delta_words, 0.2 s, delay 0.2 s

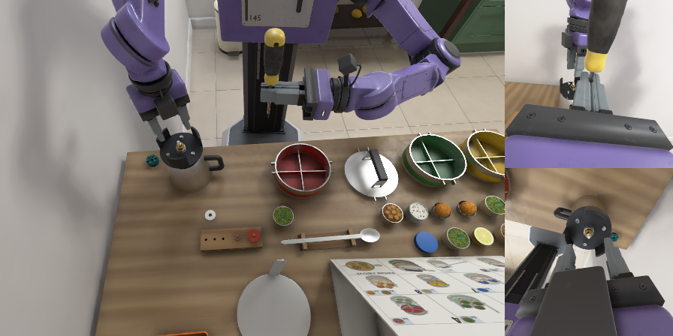R -168 462 364, 1 100 0, -85 1 -52, 50. L 32 387 394, -100 1 5, 5 0 100, 5. Base. Camera 674, 1 87 50, 100 -1 0

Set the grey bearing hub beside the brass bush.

R down 15 away 2 ccw 3 L right 51 up 12 near 6 tipaway 0 close 5 B500500500
